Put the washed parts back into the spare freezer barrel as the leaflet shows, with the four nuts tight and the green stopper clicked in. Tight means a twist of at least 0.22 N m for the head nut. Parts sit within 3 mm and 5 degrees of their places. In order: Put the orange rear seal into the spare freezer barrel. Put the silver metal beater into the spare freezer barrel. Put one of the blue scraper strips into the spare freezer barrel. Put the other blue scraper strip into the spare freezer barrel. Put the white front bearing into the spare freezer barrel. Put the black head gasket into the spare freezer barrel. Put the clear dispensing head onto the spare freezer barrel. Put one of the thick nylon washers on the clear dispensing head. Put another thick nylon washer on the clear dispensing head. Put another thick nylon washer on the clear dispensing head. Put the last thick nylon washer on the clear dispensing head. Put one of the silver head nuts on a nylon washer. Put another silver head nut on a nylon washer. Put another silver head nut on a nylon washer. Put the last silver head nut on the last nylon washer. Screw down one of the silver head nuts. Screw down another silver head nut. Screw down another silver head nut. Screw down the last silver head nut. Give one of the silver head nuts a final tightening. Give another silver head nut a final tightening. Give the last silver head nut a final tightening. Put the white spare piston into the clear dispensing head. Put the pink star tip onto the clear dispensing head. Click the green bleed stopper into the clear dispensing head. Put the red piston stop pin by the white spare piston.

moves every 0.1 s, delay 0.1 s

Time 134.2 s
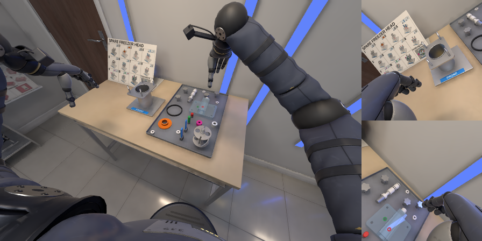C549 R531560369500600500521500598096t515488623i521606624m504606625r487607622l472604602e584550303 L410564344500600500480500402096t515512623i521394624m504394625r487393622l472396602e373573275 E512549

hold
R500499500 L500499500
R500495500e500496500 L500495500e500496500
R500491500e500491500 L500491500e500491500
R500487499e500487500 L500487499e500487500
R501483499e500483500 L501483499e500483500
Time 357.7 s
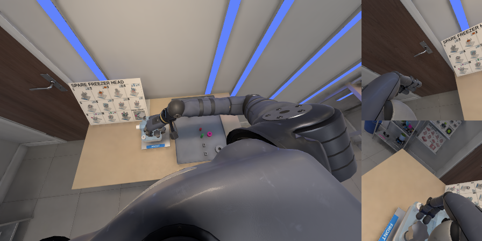C562 R469644311496600500401496488040t515519624i524574625m506574625r490541562l478540558e574599324 L359560261500600500549500413096t515512623i521394624m504394625r487393622l472396602e376569185 E471562

Rr500500502
Rr500500502
Rr500500502l501500501
R500498500t500497500i500503500m500503500r500500502
R501488501500501501500
R503479503500503501500r500499501l500499501
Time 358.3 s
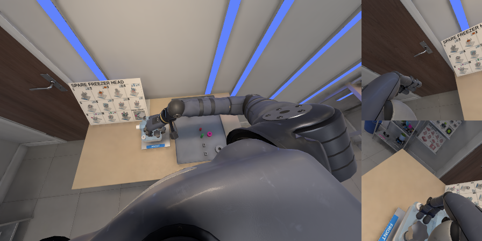C562 R469642311496600500401496488044t515517624i524577625m506577625r490541565l479540559e574599324 L359560261500600500549500413096t515512623i521394624m504394625r487393622l472396602e376569185 E471562

R514481514500511500500r500499501
R525488526500519499500
R533496534499523499500
R536501537499524500500
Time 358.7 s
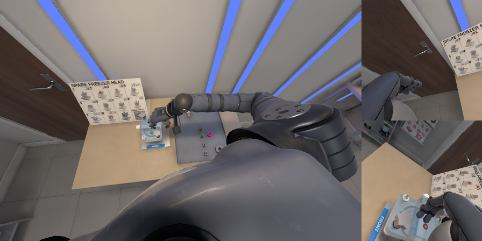C562 R479637321496600501401496513046t515516624i524577625m506577625r490540566l478539560e584594323 L359560261500600500549500413096t515512623i521394624m504394625r487393622l472396602e376569185 E471562

R536505538500525500500
R535507538500525499500
R535508538500525499500
R535509538500525499500
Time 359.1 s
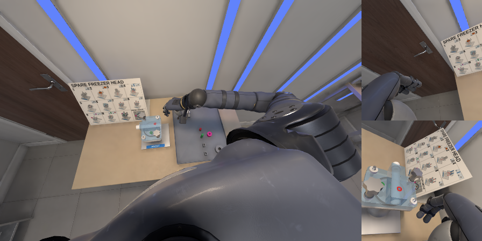C562 R494639338497600501413497549046t515516624i524577625m506577625r490540566l478539560e597588318 L359560261500600500549500413096t515512623i521394624m504394625r487393622l472396602e376569185 E471562

R535510538500525499500
R535511538500525499500
R535513538500525499500
R535514537500525499500
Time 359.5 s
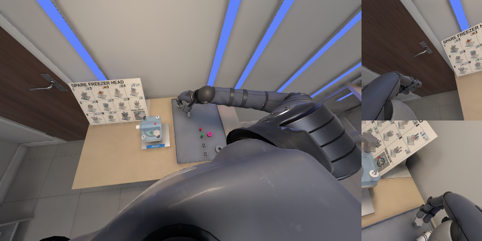C562 R509644355499600501438498578046t515516624i524577625m506577625r490540566l478539560e603585314 L359560261500600500549500413096t515512623i521394624m504394625r487393622l472396602e376569185 E471562

R535514537500525500500e504499496
R534514537500525500500e501501498
R534516537500525499500e497506498
R534518536500525499500e494510498
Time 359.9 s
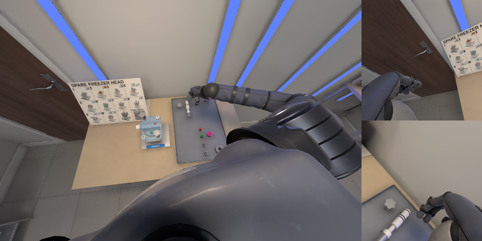C562 R525651371499600501471499596046t515516624i524577625m506577625r490540566l478539560e604586313 L359560261500600500549500413096t515512623i521394624m504394625r487393622l472396602e376569185 E471562

R533519536500525500500e491513499
R533520535500526500500e487515500
R532522535500525499500
R530525533500525499500
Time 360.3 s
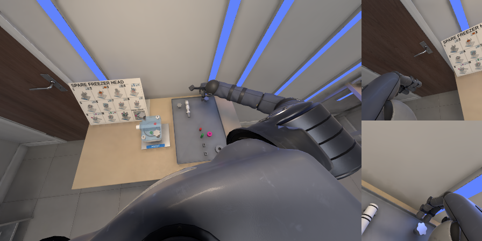C562 R539660387500600500510500600046t515516624i524577625m506577625r490540566l478539560e598592313 L359560261500600500549500413096t515512623i521394624m504394625r487393622l472396602e376569185 E471562

R527529530500524500500
R523531525500523500500
R514530517500518500500
R506527508500512499500
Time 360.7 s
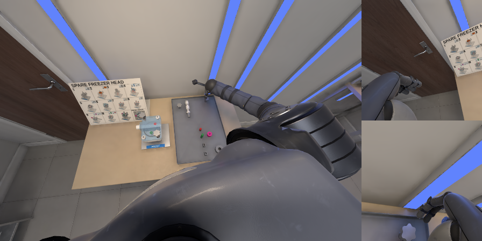C562 R549673398499600499542501591046t515516624i524577625m506577625r490540566l478539560e587601314 L359560261500600500549500413096t515512623i521394624m504394625r487393622l472396602e376569184 E471562

R501515503501506499500
R500505500
hold
hold
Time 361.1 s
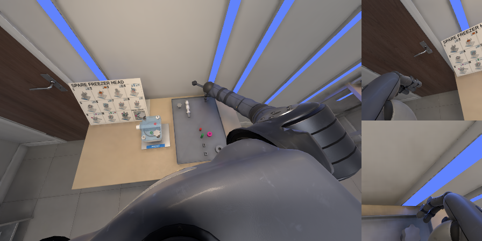C562 R550677399500600500547500588046t515516624i524577625m506577625r490540566l478539560e584603314 L359561261500600500549500413096t515512623i521394624m504394625r487393622l472396602e376569185 E471562

R500508499
R500515499t500502500i500497500m500497500
R500516499t500505500i500498500m500498500l501501499
R500513500t500502500i500498500m500498500l501500500
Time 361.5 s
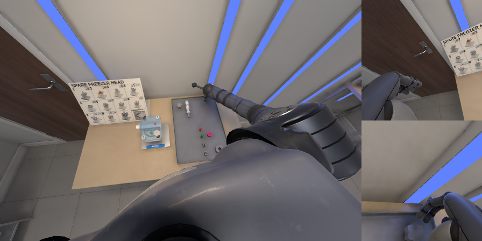C562 R550683398500600500547500588041t515519624i524575625m506575625r490540566l479539559e582604314 L359561261500600500549500413096t515512623i521394624m504394625r487393622l472396602e376569185 E471562

R500507500t500505500i500498500m500498500l500500499
R500502500500501500500t500499500i500499500m500499500l500500501
Rt500499500
Rt500503500i500496500m500496500
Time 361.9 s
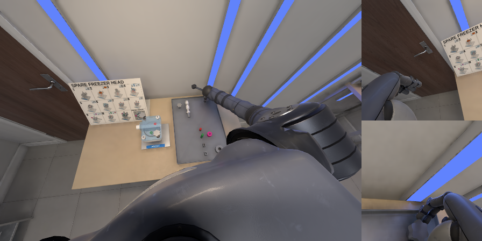C562 R550684398500600500547500588040t515519624i524574625m506574625r490540566l479539560e580605314 L359560261500600500549500413096t515512623i521394624m504394625r487393622l472396602e376569185 E471562

Rt500511500i500489500m500489500
Rt500504500i500498500m500498500l500500499
Rt500501500i500498500m500498500
Rt500504499i500498499m500498499
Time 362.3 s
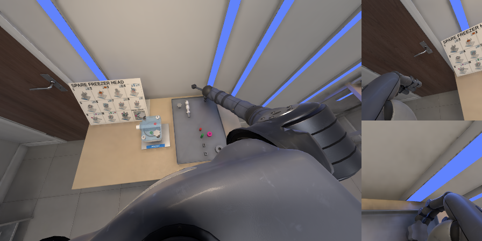C562 R550684398500600500547500588030t515524625i524570625m506570625r490540566l478539560e580605314 L359561261500600500549500413096t515512623i521394624m504394625r487393622l472396602e376569185 E471562

Rt501509498i499494499m500494499r500500498l501500498
Rt501515497i499492499m500493498r500500497l501500497
Rm500493498
Rt501515496i499493498r500500497l501500497
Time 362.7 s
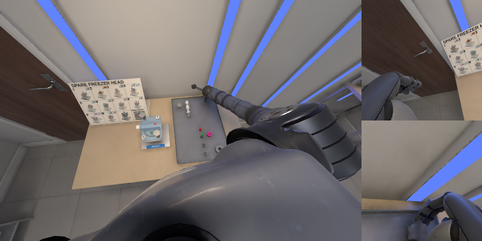C562 R550684398500600500547500588026t515526624i524568626m506568625r490540563l479539556e580605314 L359561261500600500549500413096t515512623i521394624m504394625r487393622l472396602e376569185 E471562

Ri499492498m500492498r500500497
Rl501501498
Rr500500497l500500498
hold
R500499500r500501497l500500498
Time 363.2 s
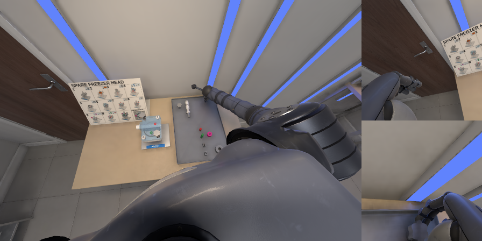C562 R550684398500600500547500588026t515526624i524567625m507567626r490540559l479539554e580605314 L359560261500600500549500413096t515512623i521394624m504394625r487393622l472396602e376569185 E471562

R500493500500499500500
R499485499500498500500e511492502
R495476496500494500500m499493497r500501499l500501499
R489469493500491500500
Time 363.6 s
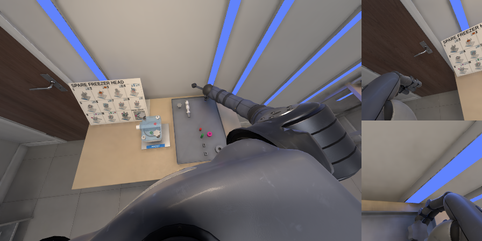C562 R549678398500600500543500590026t515526624i524567625m507567626r490541557l479540552e585602314 L359561261500600500549500413096t515512623i521394624m504394625r487393622l472396602e376569184 E471562

R480466486500488500500
R472465481500486500500r499501499l500501499
R466468478499486500500
R464472476499485500500
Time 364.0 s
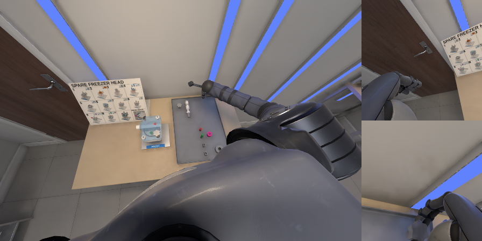C562 R535661389500600500522500597026t515526624i523567625m506567625r490542556l478541551e591598313 L359561261500600500549500413096t515512623i521394624m504394625r487393622l472396602e376569185 E471562

R462475474500485500500e504495503
R460477473500485500500
R460479474499485500500
R459481473499486501500
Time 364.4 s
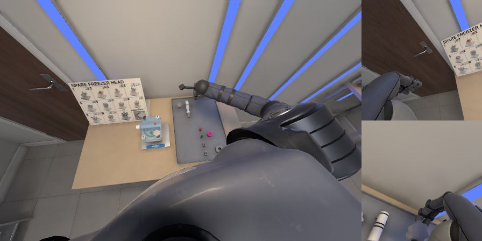C562 R518651377501600500500500600026t515526624i523567625m506567625r490542556l478541551e591597315 L359560261500600500549500413096t515512623i521394624m504394625r487393622l472396602e376569185 E471562

R459482473500486501500
R458484472500485500500
R458485472500485500500e482506507
R458486472499486500500e480506508
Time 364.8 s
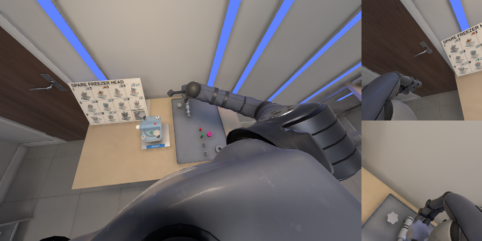C562 R502645366500600501480499598026t515526624i523567625m506567625r490542556l478541551e585600316 L359560261500600500549500413096t515512623i521394624m504394625r487393622l472396602e376569185 E471562

R458487472499486500500e477508507
R457488472500485500500e474509506
R457489472500485500500e472509506
R457491471500485501500e470508505
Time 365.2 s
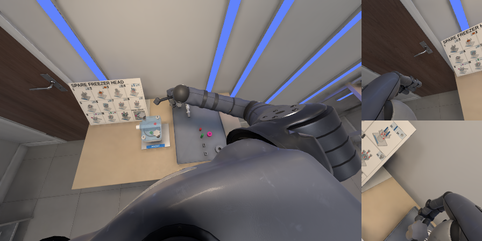C562 R484640353501600501459500591026t515526624i523567625m506567625r490542556l478541551e573604319 L359560261500600500549500413096t515512623i521394624m504394625r487393622l472396602e376569185 E471562

R458494472499486501500e470508504
R461497474499487500500e470507503
R471503480500490500500e478505500
R482509487500493501500
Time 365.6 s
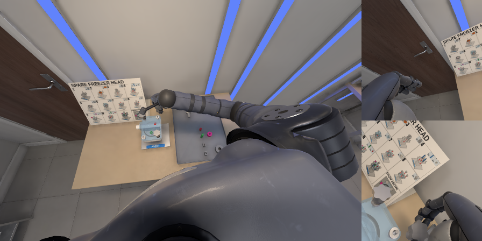C562 R467639342500600500442500582026t515526624i523567625m506567625r490542556l478541551e561607320 L359560261500600500549500413096t515512623i521394624m504394625r487393622l472396602e376569185 E471562

R492508494
R498503498500499500500
hold
R501499501
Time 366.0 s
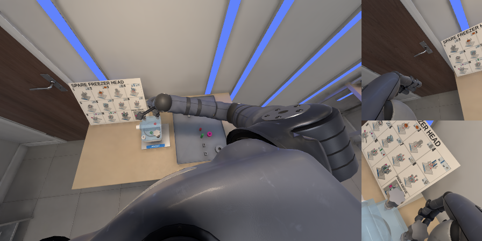C562 R465641341500600500440500580026t515526624i523567625m506567625r490542556l478541551e559608320 L359560261500600500549500413096t515512623i521394624m504394625r487393622l472396602e376569185 E471562

hold
R502501501
R503502501499500501500
R502503500
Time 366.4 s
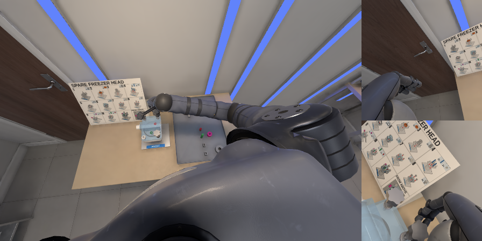C562 R466642341500600500440500580026t515526624i523567625m506567625r490542556l478541551e561608320 L359561261500600500549500413096t515512623i521394624m504394625r487393622l472396602e376569185 E471562

R501503500
R500504500
R500504500
R500504500
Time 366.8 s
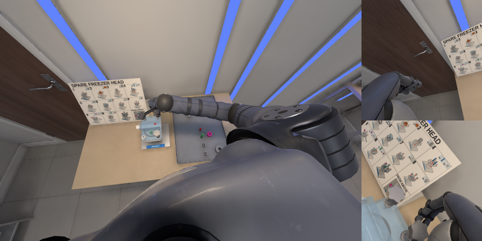C562 R466643341499600499440500580026t515526624i523567625m506567625r490542556l478541551e561608319 L359561261500600500549500413096t515512623i521394624m504394625r487393622l472396602e376569185 E471562

R500504500
hold
Rt500514497r500501499
hold
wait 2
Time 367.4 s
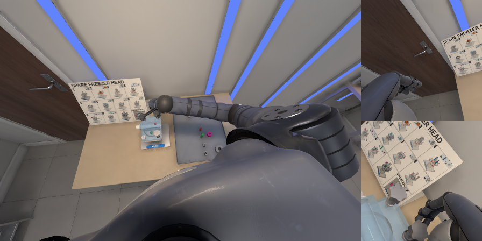C562 R466644341499600499440500580027t515525624i524567625m506567625r490543556l478542551e561608319 L359561261500600500549500413096t515512623i521394624m504394625r487393622l472396602e376569185 E471562

hold
R501500501
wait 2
Rt500507498i500496499m500496499
Rt499500500i500499500m500499500
Rt500498500i500502500m500502500
Rt500498500i500503500m500503500
R501500500t500497500i500504500m500504500
Rt500495500i500506500m500505500r500499502l500499501
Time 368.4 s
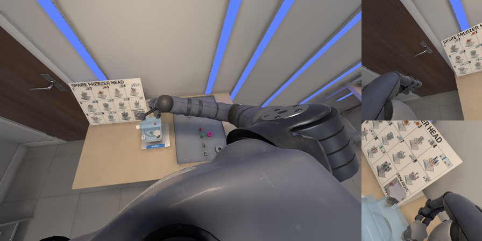C562 R466644341499600499440500580033t515522625i524571626m506571625r490543556l478541551e561608319 L359560261500600500549500413096t515512623i521394624m504394625r487393622l472396602e376569185 E471562

Rt500496500m500504500r500498506l501497503
Rt500498500r500499504l501498505
Rr500498504
Rr500499505l500500502
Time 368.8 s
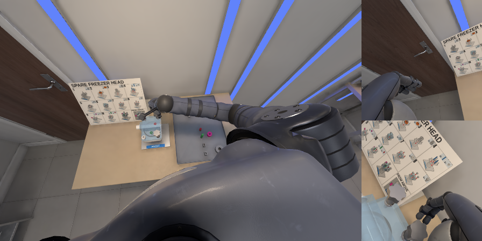C562 R466645341499600499440500580040t515519625i524575626m506574625r490540561l479539555e562608319 L359561261500600500549500413096t515512623i521394624m504394625r487393622l472396602e376569185 E471562

Rl500501503
Rr500501503
Rr500500502l500500503
hold
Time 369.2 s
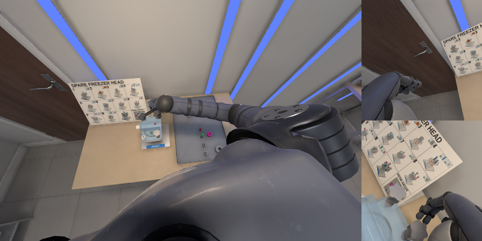C562 R466645341499600499440500580040t515519625i524575626m506574625r490540566l478539559e561608319 L359561261500600500549500413096t515512623i521394624m504394625r487393622l472396602e376569185 E471562

Rr500500501
R501494500t500497500i500502500m500503500l501500501
R501483500
R506481508500497500500i500502500
R517490522500493500500
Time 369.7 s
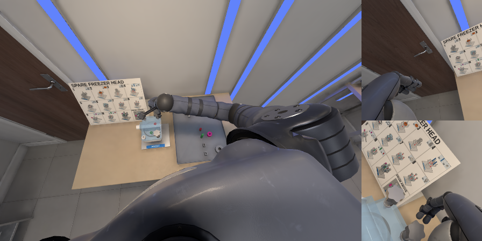C562 R466640342499600499439500580044t515517625i524576626m506577625r490540566l479539560e562607321 L359561261500600500549500413096t515512623i521394624m504394625r487393622l472396602e376569185 E471562

R526501533500490500500
R529510537500488500500
R529517537500488500500
R528521536500488500500
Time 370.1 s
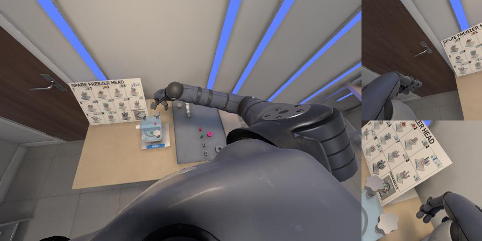C562 R478643358500600499426500567045t515516625i524577626m506577625r490540566l479539560e575598324 L359560261500600500549500413096t515512623i521394624m504394625r487393622l472396602e376569184 E471562

R527523535500488500500
R526526534501488500500
R525530532501488501500
R523533530500488501500
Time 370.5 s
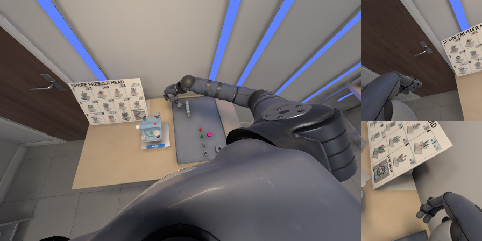C562 R490654373500600500415500553045t515516625i524577626m506577625r490540566l479539560e582593326 L359561261500600500549500413096t515512623i521394624m504394625r487393622l472396602e376569185 E471562

R520535526500488500500
R517539521501489500500
R511538515501490500500
R506533507500492500500
